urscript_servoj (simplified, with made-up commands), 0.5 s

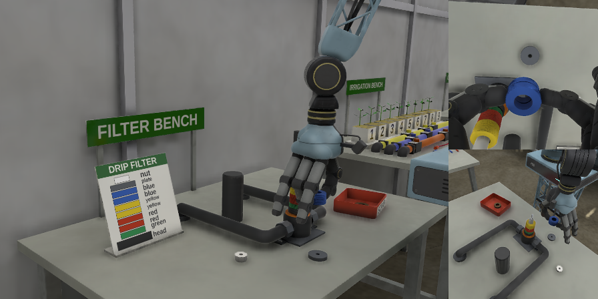R joints -48 18 -4 140 4 21 -52, 352 286 123, 0 1 -100, -5 100 1, 36, tips 0 -31 158, 30 101 174, 0 29 159, -30 102 173. Torso joints 510. Camera -202 1107 448, 70 -68 -21, -69 -72 1
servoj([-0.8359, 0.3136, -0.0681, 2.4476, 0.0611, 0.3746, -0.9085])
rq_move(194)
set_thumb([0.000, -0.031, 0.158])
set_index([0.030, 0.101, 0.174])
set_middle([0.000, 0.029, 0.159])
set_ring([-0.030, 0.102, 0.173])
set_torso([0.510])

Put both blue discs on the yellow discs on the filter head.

servoj([-0.7243, 0.1717, -0.1416, 2.3373, 0.0410, 0.6335, -1.0701])
rq_move(218)
set_thumb([0.000, -0.022, 0.154])
set_index([0.030, 0.099, 0.175])
set_middle([0.000, 0.014, 0.153])
set_ring([-0.030, 0.095, 0.176])
